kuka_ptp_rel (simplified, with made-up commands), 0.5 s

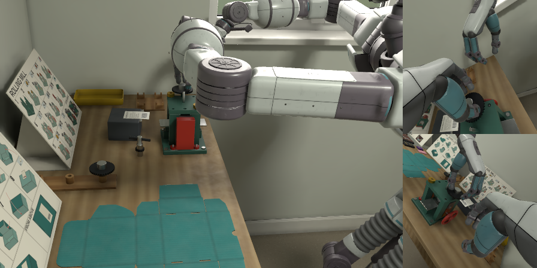R joints 141 86 -118 111 106 -44 -22, 648 -422 198, 11 9 -99, 76 63 14, 37, tips 21 29 153, 33 87 154, 9 86 154. L joints 116 13 -90 91 79 -52 18, 698 -267 203, 2 -5 -100, -43 90 -6, 40, tips 26 -30 153, 34 -90 154, 9 -90 154. Torso joints 463. Base. Camera 503 1159 758, 8 -88 -47, -99 -11 5

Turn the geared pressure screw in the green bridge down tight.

R: PTP_REL {A1 0.28, A2 0.18, A3 0.20, A4 0.22, A5 -0.12, A6 -0.26, A7 0.19}
L: PTP_REL {A1 -0.49, A2 -5.02, A3 1.03, A4 -9.41, A5 2.73, A6 -0.16, A7 -5.72}
L: GRIP(45.9)
L: SET_thumb({thumb_x -4.0, thumb_y 2.7, thumb_z -0.1})
SET_torso({t1 -1.5})
